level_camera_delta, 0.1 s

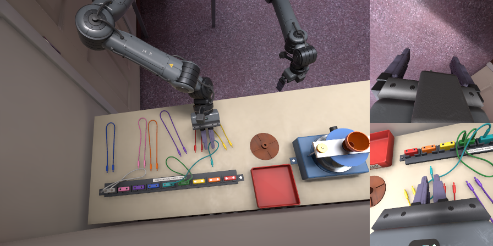R -12 804 220, 9 65 -76, -99 0 -12, 14. L 375 1009 566, 0 100 0, -90 0 -44, 94. Base. Camera 1638, -12 93 35, 99 12 0

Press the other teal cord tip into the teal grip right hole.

R501500500500500500500 L500500500
